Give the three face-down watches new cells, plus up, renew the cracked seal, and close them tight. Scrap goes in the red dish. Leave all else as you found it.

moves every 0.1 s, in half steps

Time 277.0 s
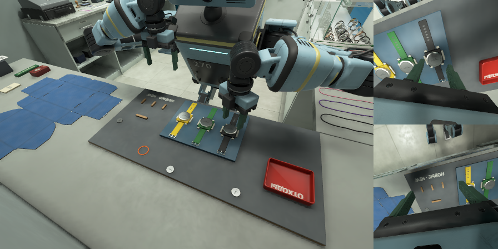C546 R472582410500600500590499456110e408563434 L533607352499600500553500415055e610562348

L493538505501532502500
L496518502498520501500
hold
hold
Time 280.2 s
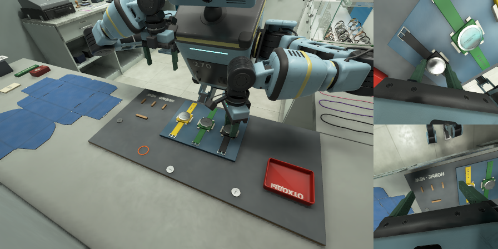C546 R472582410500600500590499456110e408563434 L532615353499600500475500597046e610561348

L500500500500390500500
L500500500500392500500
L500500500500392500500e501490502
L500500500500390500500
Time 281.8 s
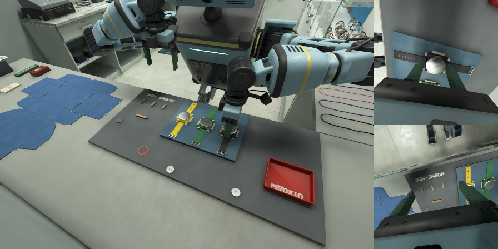C546 R472582410500600499590499456110e408563434 L532615353499600500459499409055e610555350

L500500500501508502500
L500500500500546500500
L500500500500586500500
L497500499500606500500e499504498
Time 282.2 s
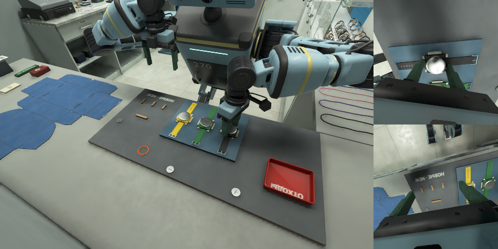C546 R472582410500600499590499456110e408563434 L532615353499600500424499435055e610557349

L500502500498610501500
L500500500498608501500
L502500499500608500500
L500500500500608500500e499508498
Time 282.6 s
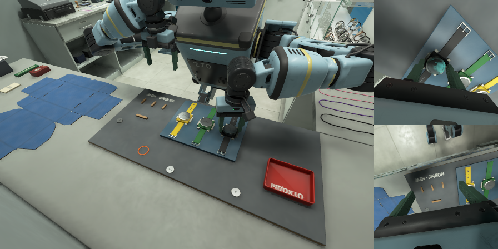C546 R472582410500600499590499456110e408563434 L532615353499600500401499513055e611559349

L500500500498610501500
L500500500498610501500
L500502500500600500500e502504499
L500500500500562500500
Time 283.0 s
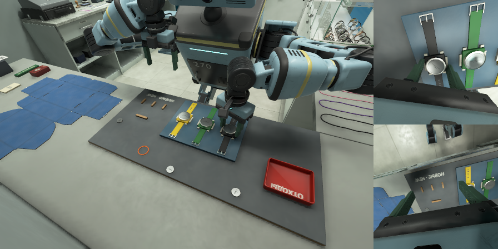C546 R472582410500600500590499456110e408563434 L532615353499600500438499578055e611560349

L500500500500522500500
L500500500
L500500500500500500460
L500500500500500500460
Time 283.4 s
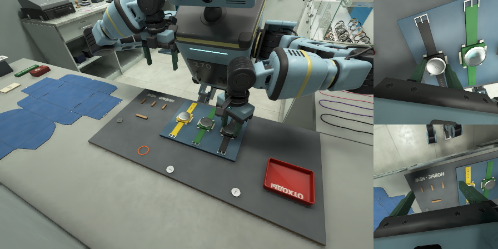C546 R472582410500600500590499456110e408563434 L532615353499600500441499581046e611560349

L500500500500498500460
L500500500500498500490
L500500500500492500490
L500500500500454500490
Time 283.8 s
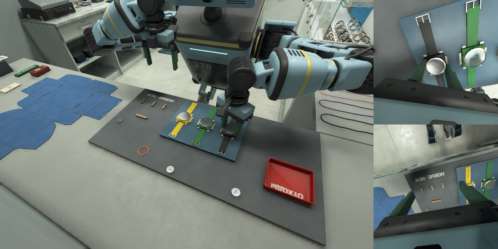C546 R472582410500600499590499456110e408563434 L532615353499600500435499576046e611560349

L500500500500414500500
L500500500500394500500e501490502
L500500500500392500500
L500500500502392499500
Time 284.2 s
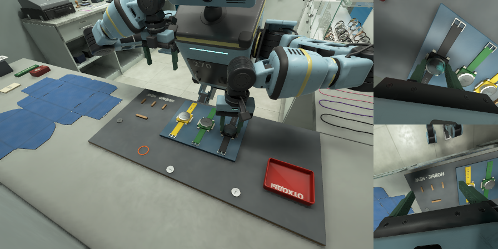C546 R472582410500600499590499456110e408562434 L532615353499600500400499507046e611559349

L500500500502390499500e499486503
L500500500500390500500
L500500500500392500500
L500500500502392499500
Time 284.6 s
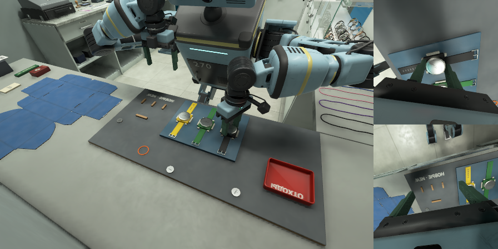C546 R472582410500600500590499456110e408563434 L532615353499600500428499431046e611557349

L500500500502398499500e499488503
L500500500500436500500
hold
hold
